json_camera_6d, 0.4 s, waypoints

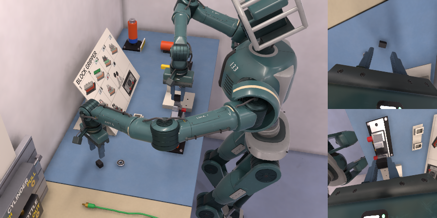R 54 -48 1474, -2 74 67, -98 -14 14, 25. L -251 158 1410, -1 74 67, -71 -48 52, 46. Base. Camera 1161, 2 -74 -67
{"right": {"position": [0.054, -0.048, 1.474], "rotation": [-0.198, 0.657, -0.727, -0.980, -0.144, 0.136], "gripper": 0.025}, "left": {"position": [-0.251, 0.158, 1.410], "rotation": [-0.706, 0.470, -0.530, -0.708, -0.480, 0.518], "gripper": 0.046}, "base": [0.000, 0.000, 0.000]}

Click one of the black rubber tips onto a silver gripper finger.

{"right": {"position": [0.054, -0.044, 1.478], "rotation": [-0.195, 0.657, -0.728, -0.981, -0.142, 0.134], "gripper": 0.000}, "left": {"position": [-0.251, 0.158, 1.410], "rotation": [-0.706, 0.470, -0.530, -0.708, -0.480, 0.518], "gripper": 0.046}, "base": [0.000, 0.000, 0.000]}
